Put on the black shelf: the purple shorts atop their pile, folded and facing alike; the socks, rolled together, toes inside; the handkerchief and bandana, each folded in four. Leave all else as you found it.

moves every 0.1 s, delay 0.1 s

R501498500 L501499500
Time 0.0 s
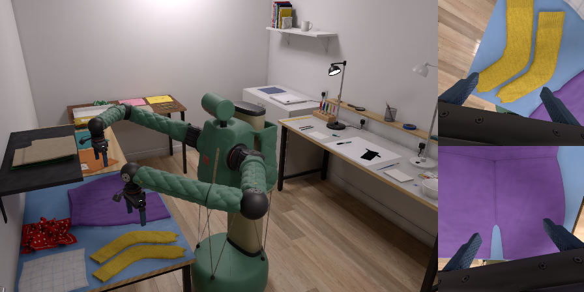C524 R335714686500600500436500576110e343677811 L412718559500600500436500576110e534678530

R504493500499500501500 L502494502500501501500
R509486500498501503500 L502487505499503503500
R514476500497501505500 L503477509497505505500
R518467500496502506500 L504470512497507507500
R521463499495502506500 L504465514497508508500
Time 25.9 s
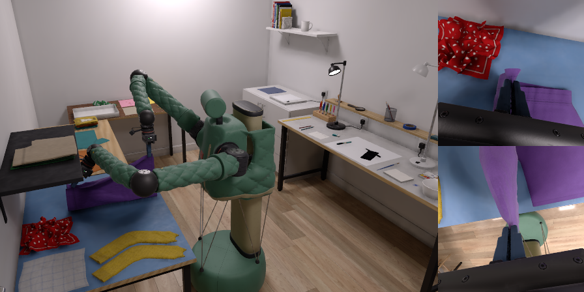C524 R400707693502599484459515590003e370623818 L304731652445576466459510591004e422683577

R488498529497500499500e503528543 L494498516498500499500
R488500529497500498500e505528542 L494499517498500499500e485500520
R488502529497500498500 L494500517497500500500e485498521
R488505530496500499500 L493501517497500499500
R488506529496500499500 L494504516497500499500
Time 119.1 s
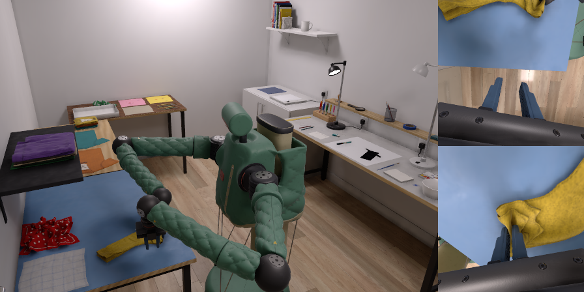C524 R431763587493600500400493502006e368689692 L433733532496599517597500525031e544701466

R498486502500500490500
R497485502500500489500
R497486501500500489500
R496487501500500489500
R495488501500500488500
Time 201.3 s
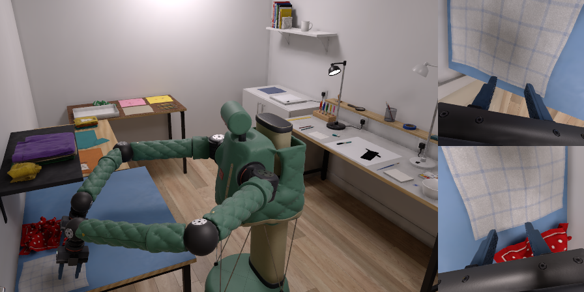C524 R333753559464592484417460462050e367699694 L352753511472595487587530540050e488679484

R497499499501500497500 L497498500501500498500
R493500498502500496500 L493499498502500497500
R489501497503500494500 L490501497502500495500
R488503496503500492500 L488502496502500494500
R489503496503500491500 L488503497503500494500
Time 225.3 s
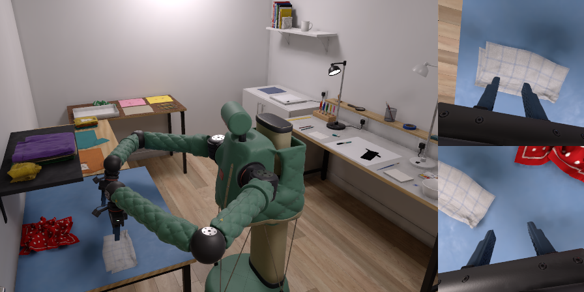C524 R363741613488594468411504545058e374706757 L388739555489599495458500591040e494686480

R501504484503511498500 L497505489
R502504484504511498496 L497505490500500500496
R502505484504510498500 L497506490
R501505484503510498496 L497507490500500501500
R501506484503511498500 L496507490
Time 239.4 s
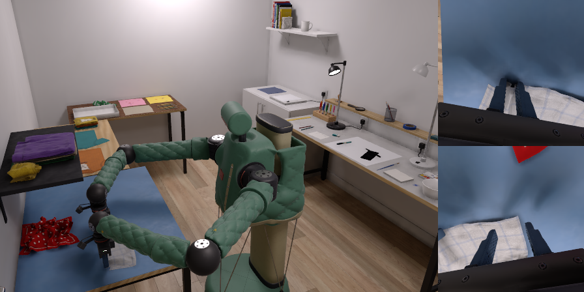C524 R363756582498600499458500591050e366709708 L378765542499600499458500591014e489698481

hold
hold
hold
L501501502
hold
hold
L500500501
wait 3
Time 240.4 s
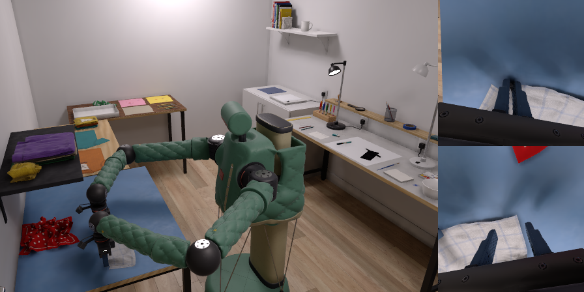C524 R363756582498600499458500591050e366709708 L378765542498600499458500591008e490698481

hold
hold
hold
L501501502
hold
hold
L500500501
hold
hold
hold
hold
hold
hold
hold
L501501502
hold
L500500501
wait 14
L501501502
hold
L500500501
hold
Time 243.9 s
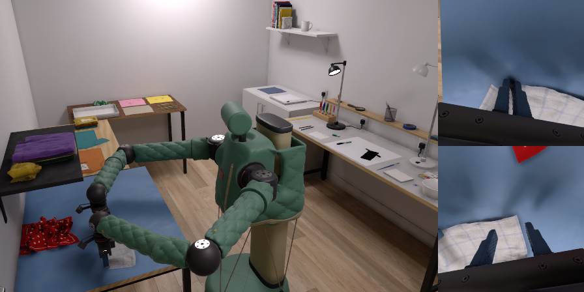C524 R363756582498600499458500591050e366709708 L378765542498600499458500591007e490699481

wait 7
L501498502501500500500
L501496502503500501500
L502492502505501502500
L502488501506501503500
L503488502507500503500
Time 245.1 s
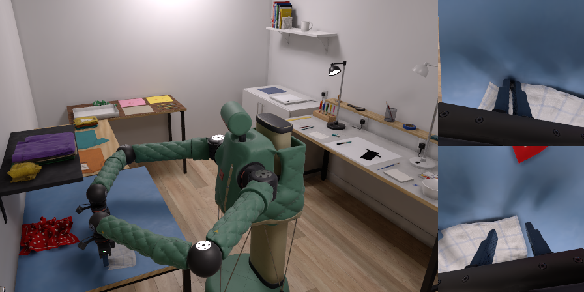C524 R363756582498600499458500591050e366709708 L378764542497600504458495591007e491699480

L503489502507500503500
L502490502507500503500
L502491502507500503500
L502492503508500504500
L503492502507500504500
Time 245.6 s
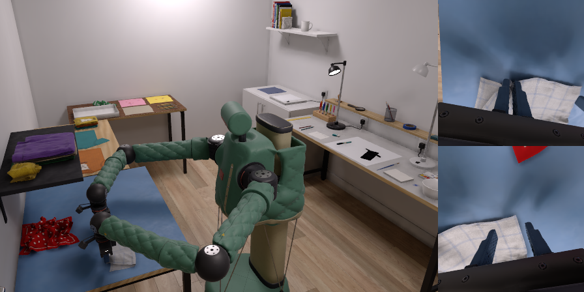C524 R363756582498600499458500591050e366709709 L380759543491598516459481589008e498701477

L503492501507500503500
L503492503507500503500
L502495502506500502500
L502496502504500502500
L501497502
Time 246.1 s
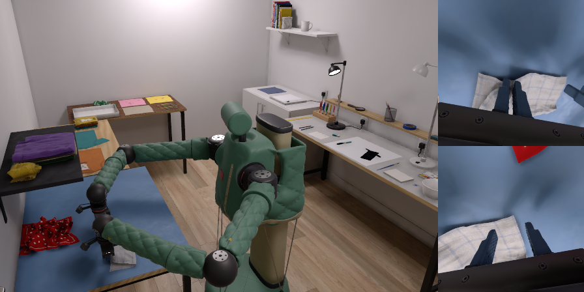C524 R363756582498600499458500591050e366709709 L381756543485595529461468586008e504704475

hold
hold
hold
R501499498 L501499501502500500500
R502500495 L500500501503500501500
R502503491 L500501501505500502500
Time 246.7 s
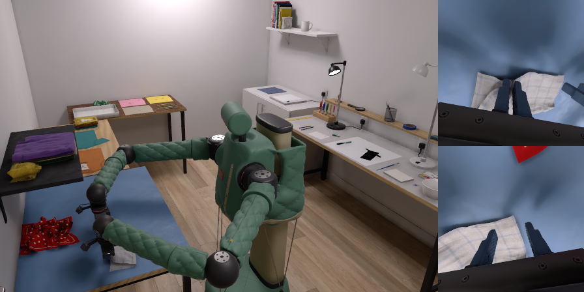C524 R363756581498600499458500591050e366709708 L381755543484594531461465585008e505705474

R502505490 L500501501506500503500e504509499
R501506491 L500501500507500504500
R501507494 L499501501507500504500
R501509496 L500503502507500503500
R500510497 L500502501506500503500
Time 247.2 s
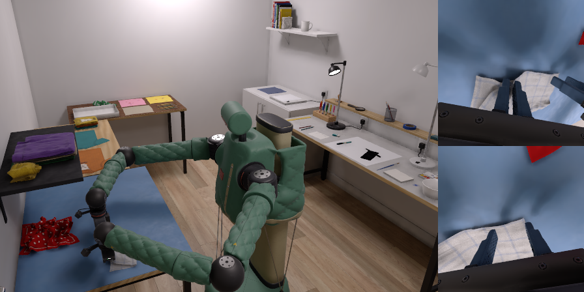C524 R364759576498600499458500591050e367711703 L380757543479589542463454581008e509709473

R500509499 L500501500505500503500
R500507500 L500500501504500502500
R500503501
hold
hold
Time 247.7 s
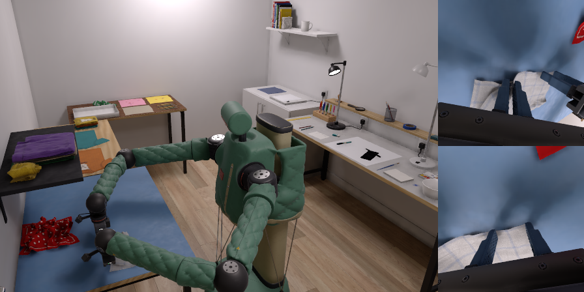C524 R364764575498600499458500591050e367713702 L380758543476584549465446576008e512713472

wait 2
R501500501
R501501501
R501501501
R500501501
R500501501
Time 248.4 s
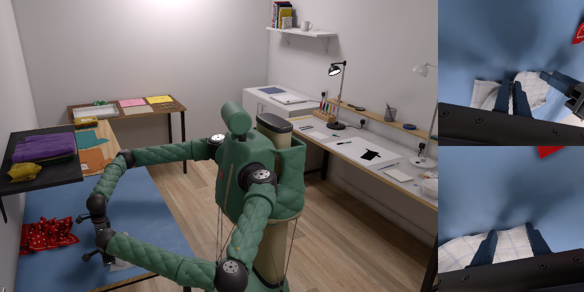C524 R364765575498600499458500591050e367714702 L380758543476584549465446576008e512713472

R501501500500500500490
R501502500500500500490
R502502498500500500490
R502501497500500500490
R503501496500500500490
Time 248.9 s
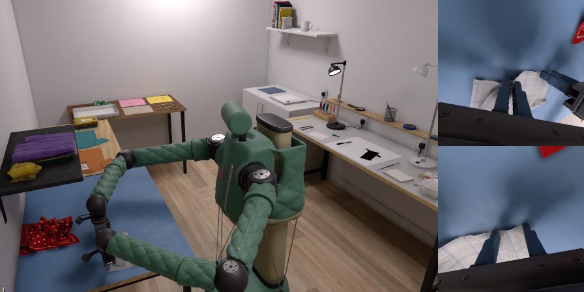C524 R364765574498600499458500591040e367714701 L380758543476584549465446577008e512713472

R503501495499500500490
R504501495499500500490
R504501496500500500490
R503501497500500500490
R502501498500500500490
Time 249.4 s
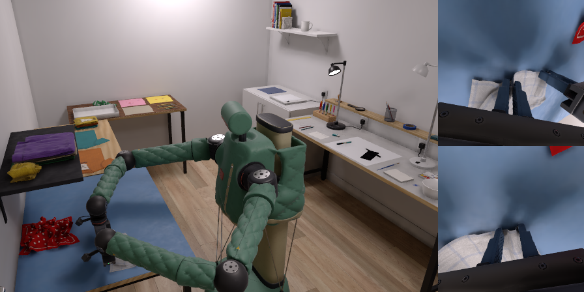C524 R365765572499600500458500591020e367714699 L380758543476584549465446576008e512713472

R502501500499500500490
R501501500499500500490
R501501501500500500494
R501501501500500500495
hold
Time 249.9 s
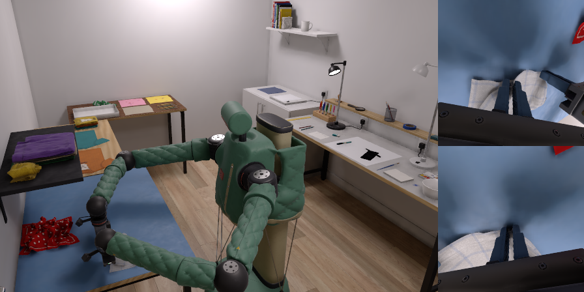C524 R366765571499600499458500591009e367714698 L380758543476584549465446576008e512713472

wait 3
R501496502 L501497501
R502491502 L502495502
R504484503 L503492503
R506479504 L505489503
R507477505499500500500 L507487504
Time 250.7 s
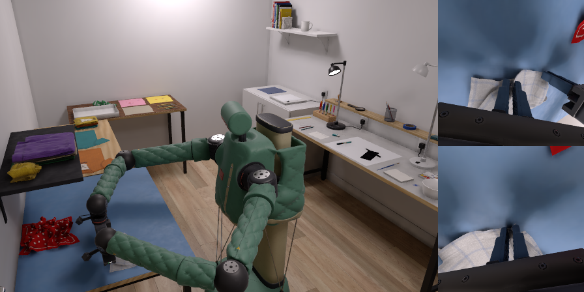C524 R366762571499600499458500591009e367713698 L381757544476584549465446576008e512712472

R508479506498500500500 L508486505
R510481507497500499500 L509486505
R513482507497500498500 L510486506e501494499
R514484508496500498500e499499509 L512486507
R515485509496500498500e500501509 L513486506
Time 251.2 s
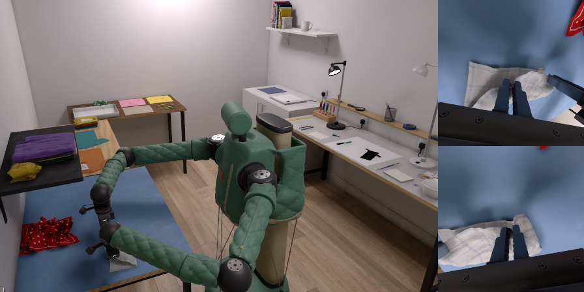C524 R371752574500600495458504591009e367710702 L385751546476584549465446577008e515709471

R516485509496500498500e500501508 L515487507e504498499
R518487509497500498500 L515489508
R518491510498500498500 L516493508
R517490509497500499500 L515490507
R515493508 L513493507
